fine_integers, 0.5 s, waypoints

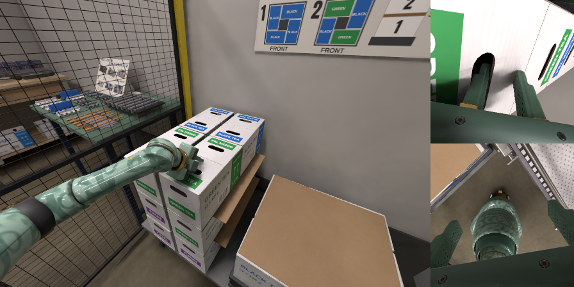R 274 -448 742, -1 1 -100, -65 -76 0, 110. L 633 225 591, 70 -19 -69, 66 -18 73, 31. Base. Head 17 33. Camera 206 27 995, 80 25 -55, 29 -96 0
27444,-44808,74171,-29446,10870,137,11000,63283,22539,59108,19233,14709,6334,3082,0,0,0,2984,5802

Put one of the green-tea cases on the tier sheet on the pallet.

27255,-44874,74215,-29431,10866,101,11000,59579,21308,66086,19536,13412,6059,2721,1,1,0,2966,5772
